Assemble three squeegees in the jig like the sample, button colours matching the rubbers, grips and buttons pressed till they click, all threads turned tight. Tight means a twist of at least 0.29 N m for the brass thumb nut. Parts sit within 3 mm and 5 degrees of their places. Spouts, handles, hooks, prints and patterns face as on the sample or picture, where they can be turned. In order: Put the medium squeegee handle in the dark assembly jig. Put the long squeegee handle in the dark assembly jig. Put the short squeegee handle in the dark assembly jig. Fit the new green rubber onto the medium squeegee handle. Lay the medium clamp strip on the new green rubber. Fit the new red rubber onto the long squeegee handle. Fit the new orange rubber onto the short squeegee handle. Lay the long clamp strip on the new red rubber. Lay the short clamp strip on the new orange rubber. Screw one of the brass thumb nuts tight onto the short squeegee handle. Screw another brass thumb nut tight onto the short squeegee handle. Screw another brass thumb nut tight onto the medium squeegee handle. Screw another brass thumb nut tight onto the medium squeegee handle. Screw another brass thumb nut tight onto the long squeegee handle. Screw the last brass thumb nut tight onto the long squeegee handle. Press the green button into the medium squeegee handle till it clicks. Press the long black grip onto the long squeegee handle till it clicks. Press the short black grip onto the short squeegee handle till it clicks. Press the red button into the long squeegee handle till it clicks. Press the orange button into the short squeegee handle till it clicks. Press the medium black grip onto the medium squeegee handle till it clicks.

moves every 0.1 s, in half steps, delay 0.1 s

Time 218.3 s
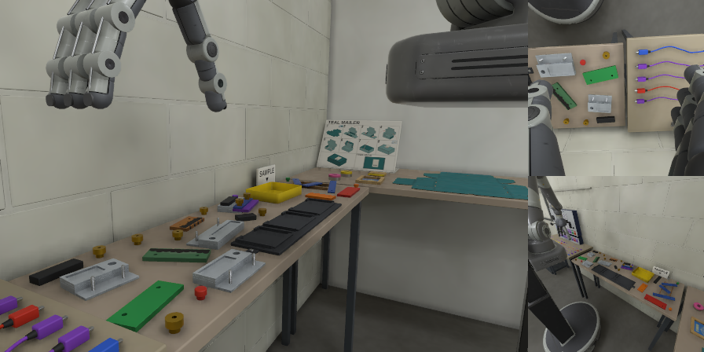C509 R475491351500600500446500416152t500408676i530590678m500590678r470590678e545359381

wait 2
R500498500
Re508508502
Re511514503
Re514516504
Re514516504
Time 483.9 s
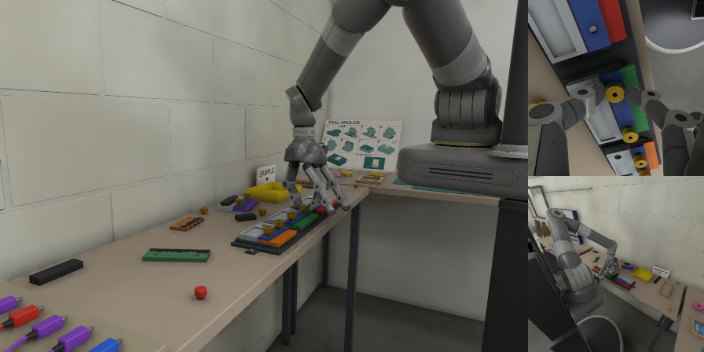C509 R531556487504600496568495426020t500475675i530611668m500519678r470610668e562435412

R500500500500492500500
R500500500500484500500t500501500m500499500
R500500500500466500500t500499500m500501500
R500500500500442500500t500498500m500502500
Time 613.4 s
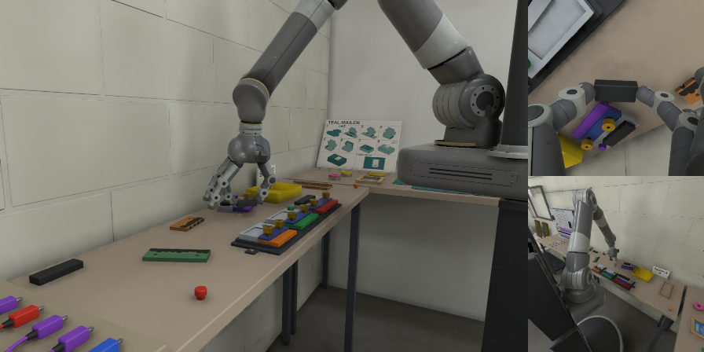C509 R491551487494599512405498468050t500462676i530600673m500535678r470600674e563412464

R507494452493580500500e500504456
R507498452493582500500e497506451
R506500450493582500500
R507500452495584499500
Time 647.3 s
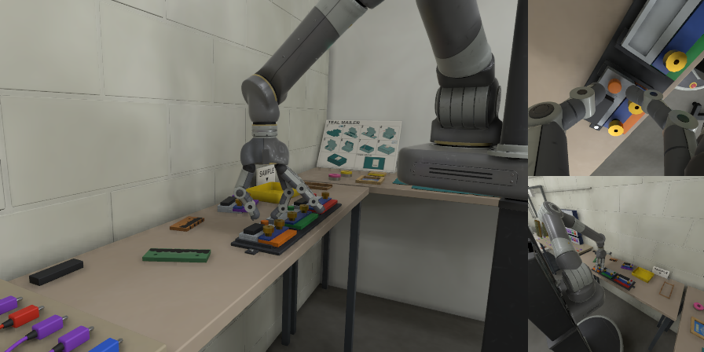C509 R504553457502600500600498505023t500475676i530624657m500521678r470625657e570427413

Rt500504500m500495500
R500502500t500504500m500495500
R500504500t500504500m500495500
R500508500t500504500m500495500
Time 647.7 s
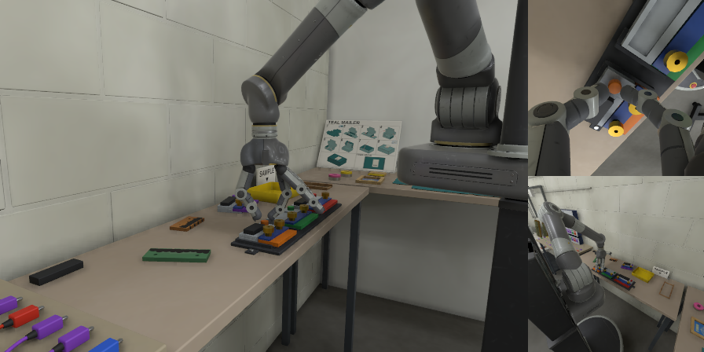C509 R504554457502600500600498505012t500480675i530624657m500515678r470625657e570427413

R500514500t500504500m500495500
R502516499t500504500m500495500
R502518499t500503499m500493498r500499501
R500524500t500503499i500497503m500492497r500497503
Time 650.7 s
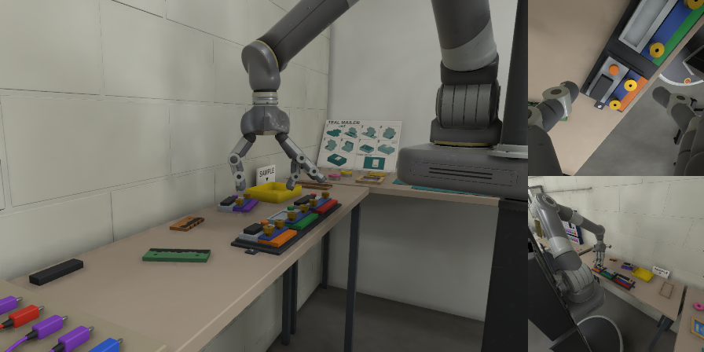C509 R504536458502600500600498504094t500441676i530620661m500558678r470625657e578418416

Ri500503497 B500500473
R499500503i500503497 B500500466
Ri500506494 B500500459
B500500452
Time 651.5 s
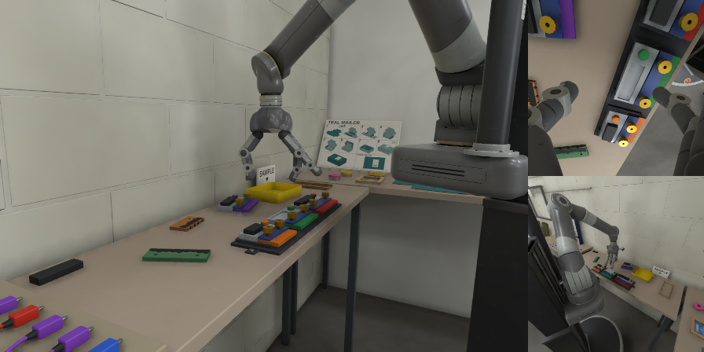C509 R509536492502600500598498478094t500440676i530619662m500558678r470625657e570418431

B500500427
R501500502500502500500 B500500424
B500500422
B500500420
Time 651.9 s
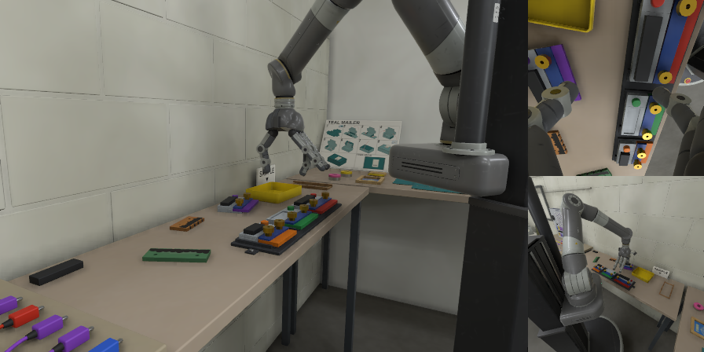C509 R518536516502600499591498459094t500440676i530619662m500558678r470625657e566418446

B500500419
B500500418
B500500418
B500500419
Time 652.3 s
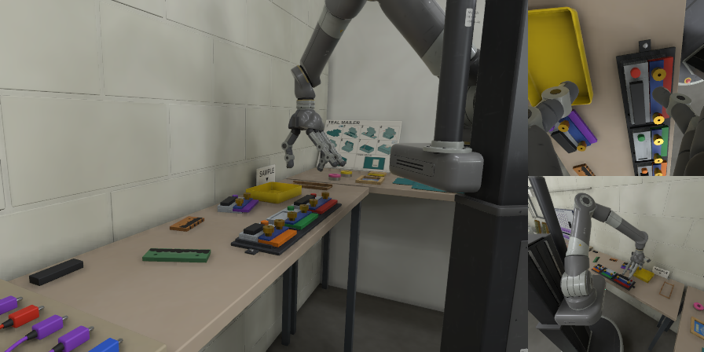C509 R539536546502600499576498435094t500440676i530619662m500558678r470625657e565418463

B500500422
B500500424
B500500427
B500500431
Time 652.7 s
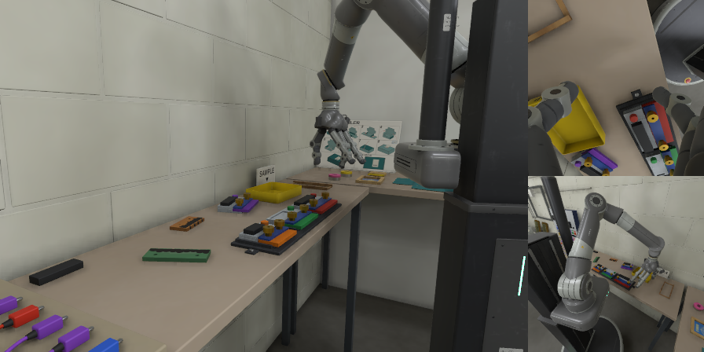C509 R563536566502600498558498419094t500440676i530619662m500558678r470625657e568418480

B500500436
B500500441
B500500446
R499500498 B500500452
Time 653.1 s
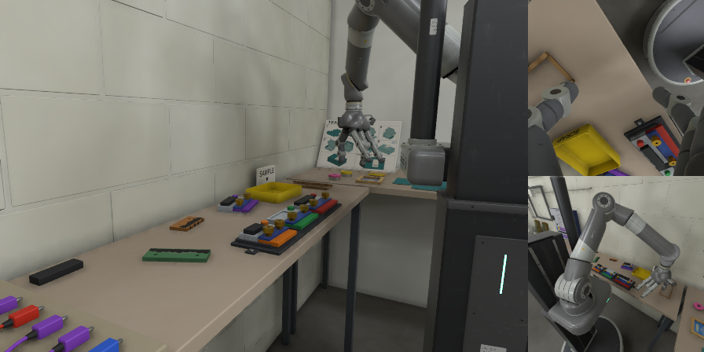C509 R585536578501600498541498409094t500440676i530619662m500558678r470625657e574418493

B500500459
B500500466
R498498501 B500500474
B500500481
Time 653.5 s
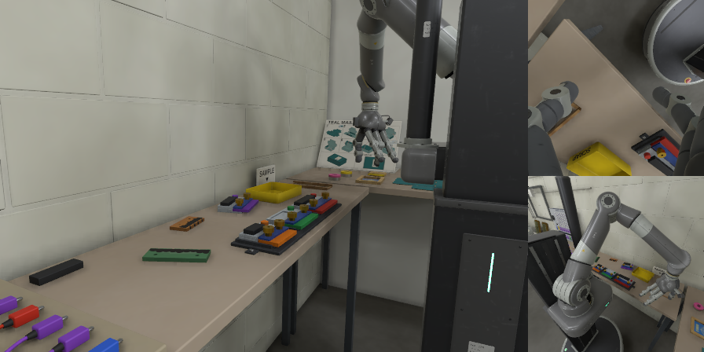C509 R599536582501600498531498405094t500440676i530619662m500558678r470625657e579418500

R499500498500498500500 B500500488
R499500498
B495500500
B485500501
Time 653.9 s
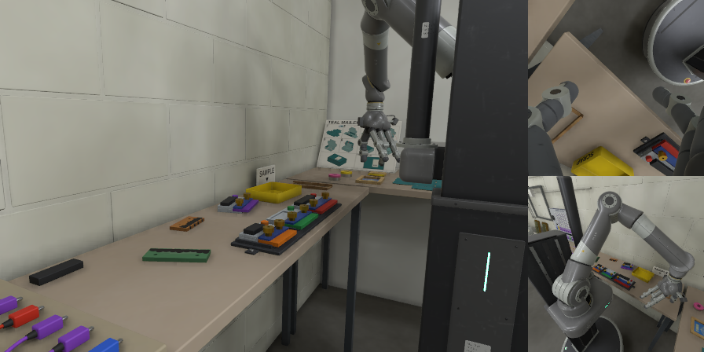C509 R604536584501600498528498404094t500440676i530619662m500558678r470625657e581418502

B474500501
B465500502
R499500498 B457500502
B449500501
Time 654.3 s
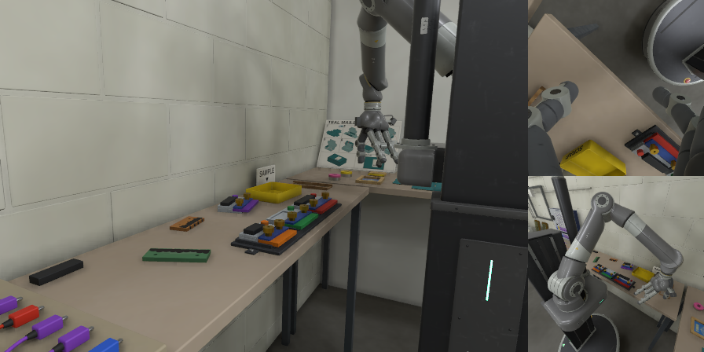C509 R598536572501600498528498404094t500440676i530619662m500558678r470625657e576418493

B443500501
B439500502
B435500502
B433500501
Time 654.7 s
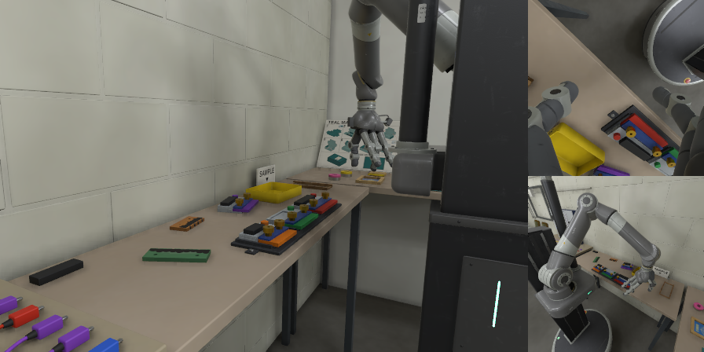C509 R586536549501600498529498404094t500440676i530619662m500558678r470625657e565418470

B434500501
B435500502
B438500502
B442500501
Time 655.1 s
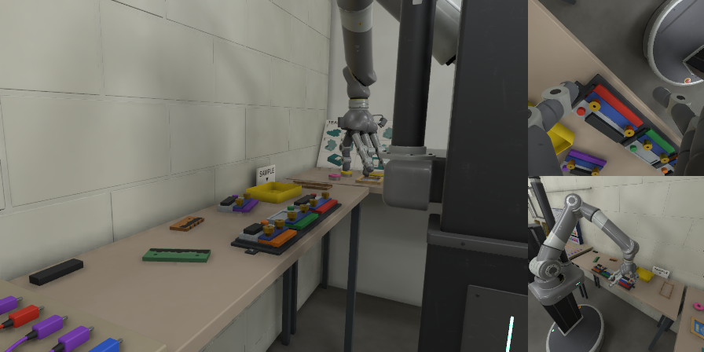C509 R572536523501600498529498404094t500440676i530619662m500558678r470625657e552418444

B449500501
B456500501
B464500501
B473500500
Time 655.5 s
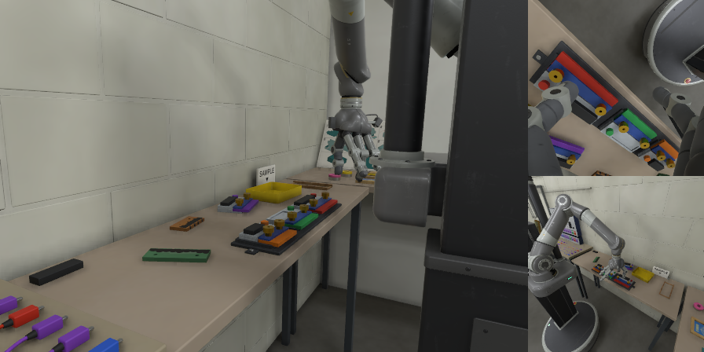C509 R563536505501600498529498404094t500440676i530619662m500558678r470625657e542418423

B483500500
B493500500
B499500504
B501500512
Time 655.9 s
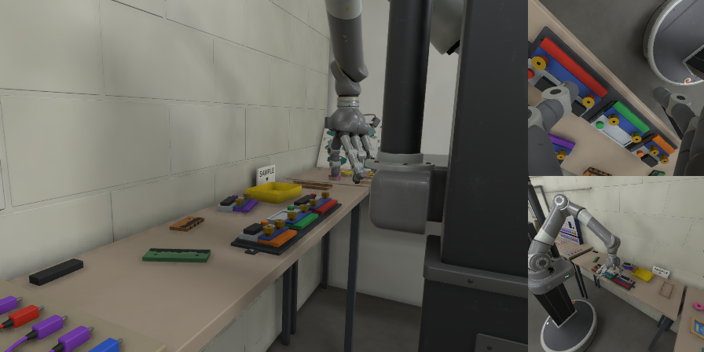C509 R560536497501600498529498404094t500440676i530619662m500558678r470625657e538418415

B500500523
B500500532
R497500499 B500500541
B500500549
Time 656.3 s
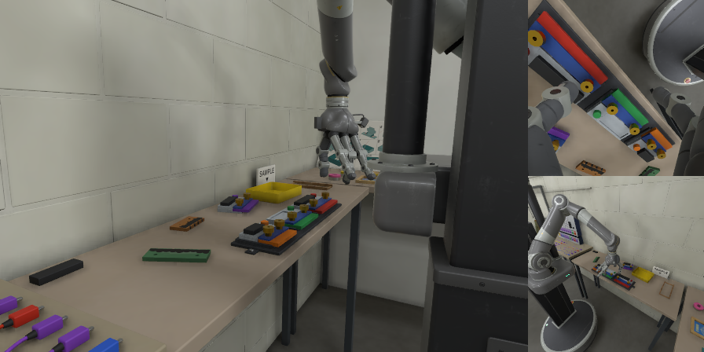C509 R552536495501600498535498406094t500440676i530619662m500558678r470625657e536418412

R499500498 B500500557
B500500564
B500500569
B500500573
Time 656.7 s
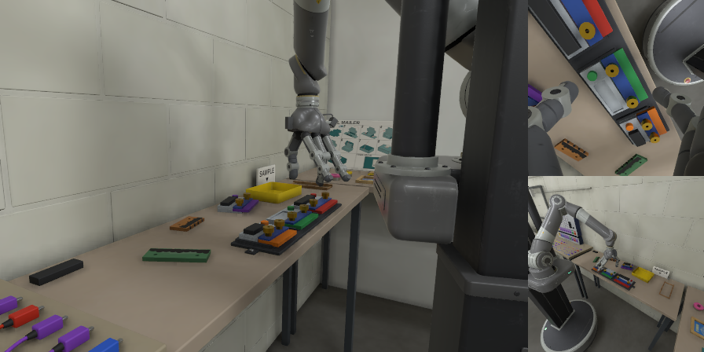C509 R528536484501600498553498415094t500440676i530619662m500558678r470625657e530418401

R499500498 B500500576
B500500578
B500500579
B500500579
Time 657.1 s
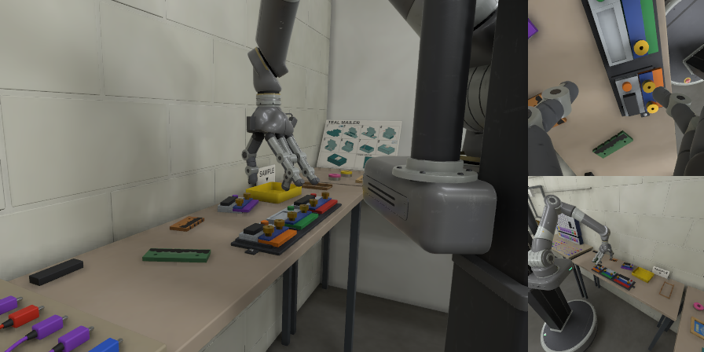C509 R503536466502600499572498430094t500440676i530619662m500558678r470625657e524418386

B500500577
R500498500 B500500574
B500500570
B500500566
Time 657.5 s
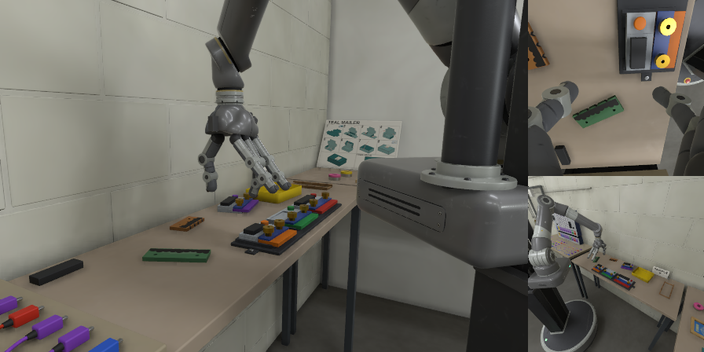C509 R483536443502600499586498449094t500440676i530619662m500558678r470625657e523418369

B500500559
R501500502 B500500552
B500500544
R501500502 B500500535
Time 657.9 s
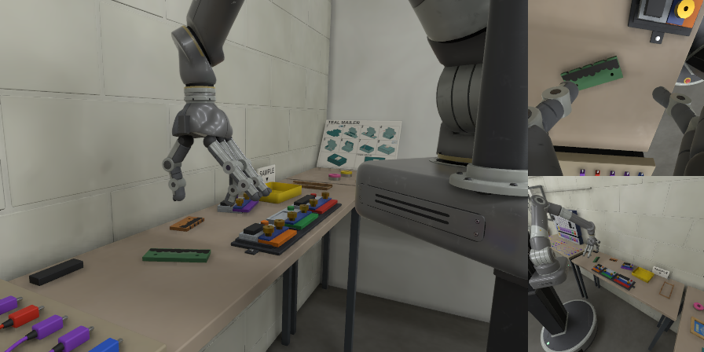C509 R474536425502600500593498463094t500440676i530619662m500558678r470625657e524418357

B500500526
R501500502 B500500516
R502500503 B500500507
hold
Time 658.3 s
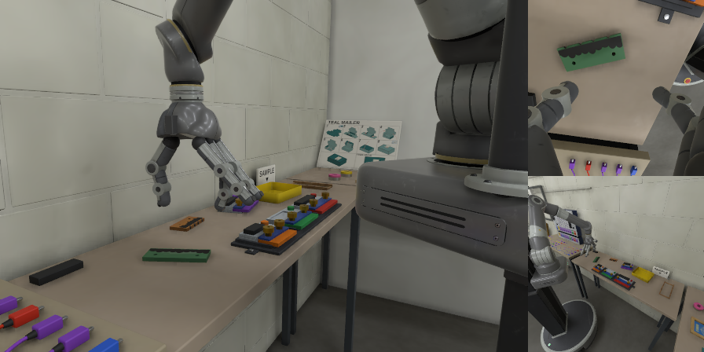C509 R470536414502600500596498471094t500440676i530619662m500558678r470625657e526418351

hold
hold
R489502497
R476506491500502500500
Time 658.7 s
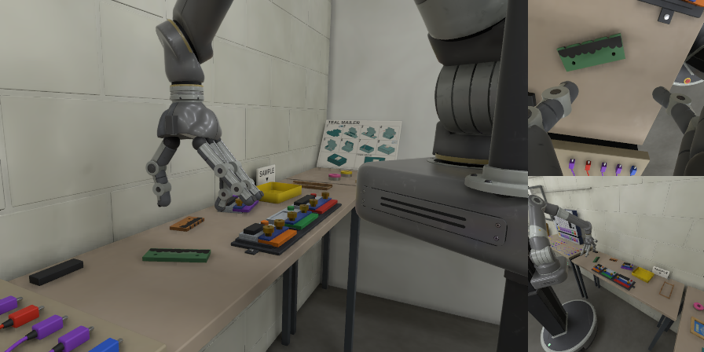C509 R470536414502600500596498471094t500440676i530619662m500558678r470625657e526418351

R453514483500504500500
R433520476501506502500
R413524469501508502500
R398526464499508503500
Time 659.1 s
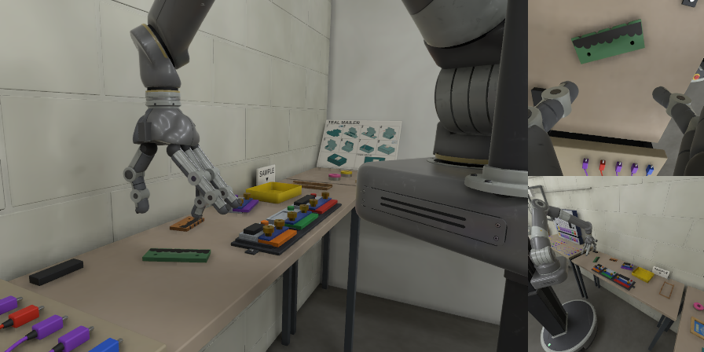C509 R460539411502600500595498468094t500440676i530619662m500558678r470625657e521424349

R393528462499508503500
R393530462501508502500
R398530464500508504500
R408530468500506504500
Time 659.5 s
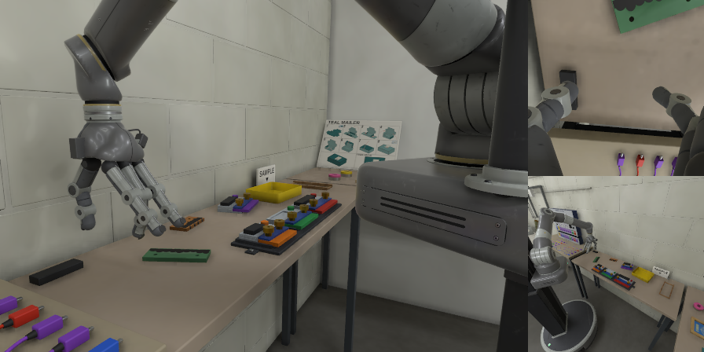C509 R434546402502600500592498462094t500440676i530619662m500558678r470625657e509439349

R430528474499504503500
R451528482499504503500
R474526492
R493520500
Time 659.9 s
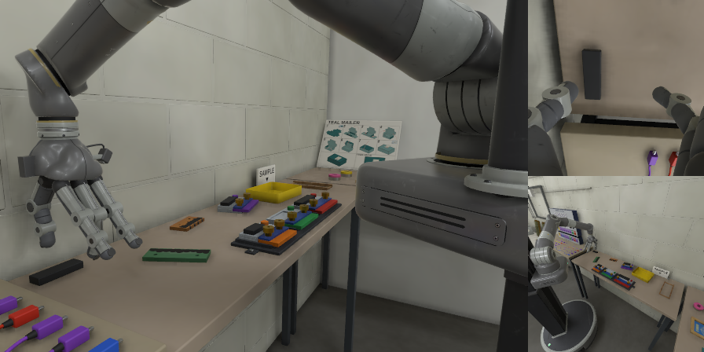C509 R420552397501600500591499458094t500440676i530619662m500558678r470625657e501451351

R501510502
hold
hold
hold
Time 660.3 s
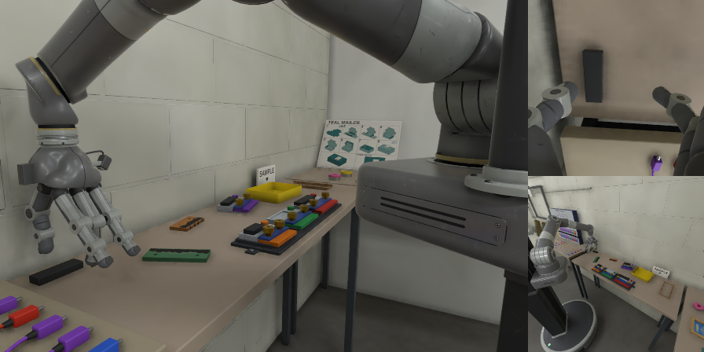C509 R420554397501600500591499458094t500440676i530619662m500558678r470625657e500453351

R499506503
R498516504500502500500
R498528501
R500536500
R500530500
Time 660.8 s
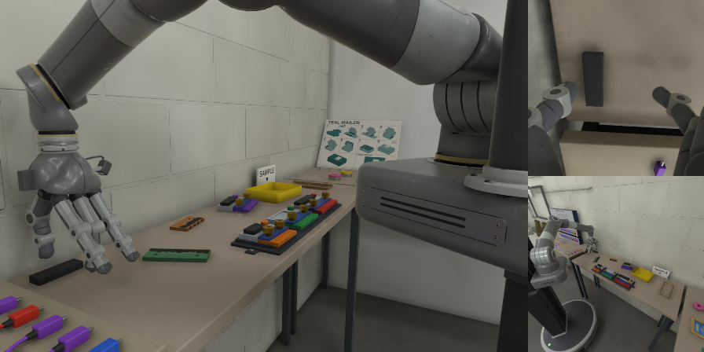C509 R419558397501600500591499457094t500440676i530619662m500558678r470625657e499455351

R501520502
R501510502
hold
R500498500
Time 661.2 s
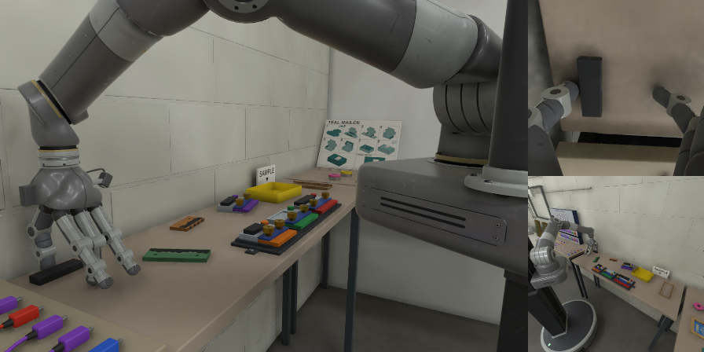C509 R419563397501600500591499458094t500440676i530619662m500558678r470625657e498457351

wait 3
Rt500508500m500492500
Rt500511500m500488500
Rm500488500
R500500500499500498500t500510500m500488500
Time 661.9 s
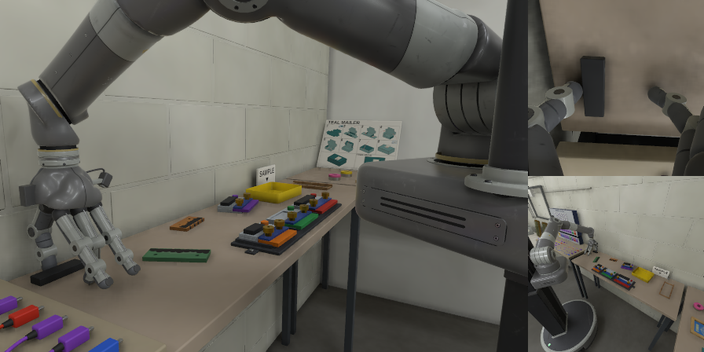C509 R419563397500600500591500458079t500447676i530619662m500549678r470625657e498457351

Rt500511500m500488500
Rt500511500m500488500
R500500500499500498500t500512500m500488500
Rt500513500m500489500
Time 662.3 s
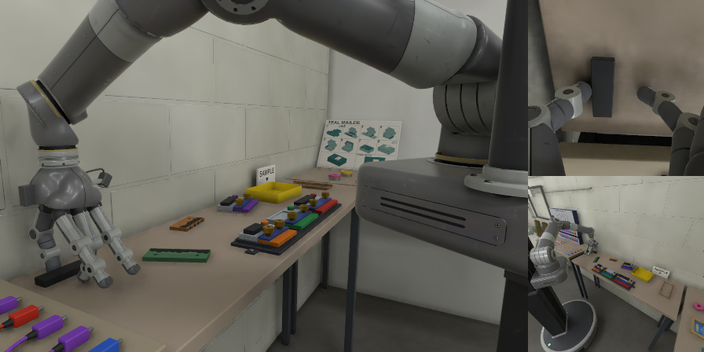C509 R419563397501600499591499457057t500457676i530619662m500537678r470625657e498458352

R500500500t500511500m500495500
Rt500506500m500496500
Rt500503499m500496499
Rt500508497i500503497m500486496r500497502
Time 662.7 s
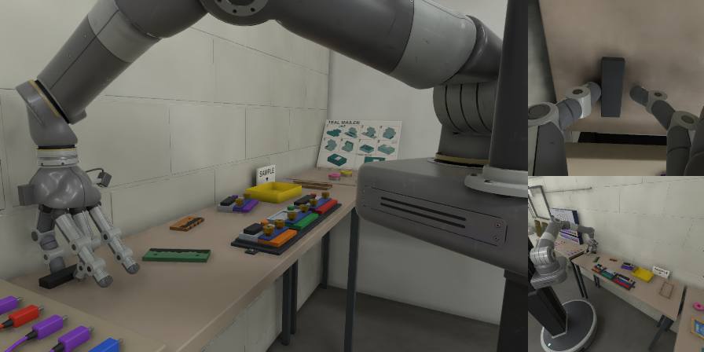C509 R419563397502600499590498457035t500469676i530619662m500527678r470625657e498458353

Rt500503500m500499500r500500499
Rt500501500i500503497m500504501r500501499
Ri500507494m500502501
Rt500503499i500506495m500494499r500497503
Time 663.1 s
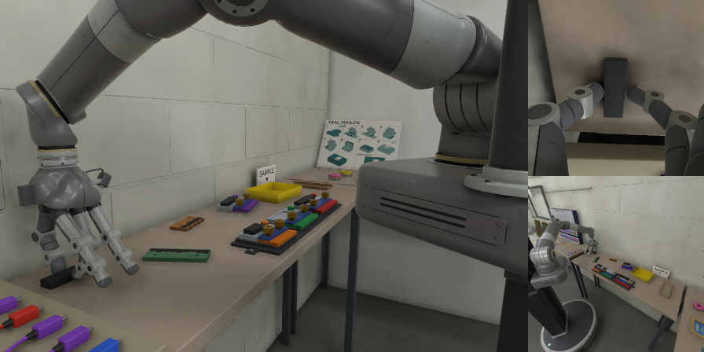C509 R419563397502600499590498457029t500472676i530617664m500525678r470624657e498458353

Rt500504499i500501499m500491498r500493506
Rt500504501i500505496m500497501r500501499
Rt500501500m500501500r500503498
Rt500503499i500503497m500496498r500499501
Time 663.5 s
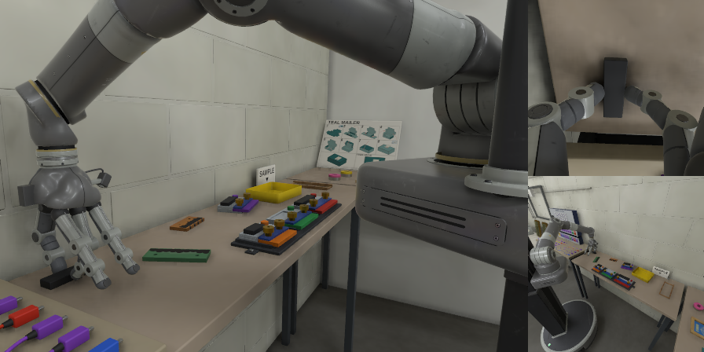C509 R419563397502600499590498457024t500473676i530619662m500521678r470622659e498458353

Ri500497502m500494498r500493506
Rt500504499i500494505m500493498r500492507
Ri500496503r500494504
R500494500i500498502r500496503
